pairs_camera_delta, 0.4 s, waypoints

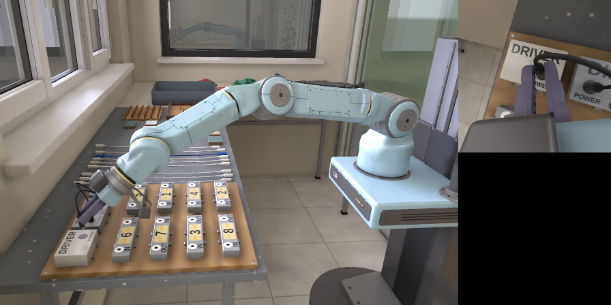R -303 135 753, -68 72 -13, -50 -33 80, 10. Camera 500, 2 -93 -37

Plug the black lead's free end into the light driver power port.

position x=+1 y=+5 z=+1 rotation rx=-1.3 ry=-0.7 rz=+1.7 grip=-10
